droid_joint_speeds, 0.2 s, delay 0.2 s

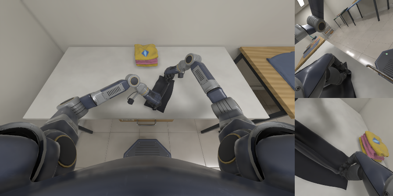R joints 33 54 -59 61 68 -72 -48, 587 -161 829, -4 -7 -100, 47 88 -8, 0, tips 15 41 125, 23 51 126, 7 51 126, -12 47 122, -28 49 110. L joints 28 51 -86 86 90 -66 -63, 368 -50 828, -5 -13 -99, 36 92 -14, 0, tips 12 -44 122, 22 -48 125, 2 -50 126, -13 -47 122, -27 -49 109. Torso joints 570. Base. Head 0 60. Camera 101 -1 1415, 50 0 -87, 0 -100 0

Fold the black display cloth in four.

[0.03, 0.02, 0.06, 0.06, 0.06, -0.06, 0.01, 1.00, 0.000, 0.000, 0.000, 0.000, 0.000, 0.000, 0.000, 0.000, 0.000, 0.000, 0.000, 0.000, 0.000, 0.000, 0.000, -0.03, 0.10, 0.06, 0.06, 0.01, -0.09, 0.15, 1.00, 0.000, 0.000, 0.000, 0.000, 0.000, 0.000, 0.000, 0.000, 0.000, 0.000, 0.000, 0.000, 0.000, 0.000, 0.000, 0.000, 0.000, 0.000, 0.00, 0.00, 0.00]
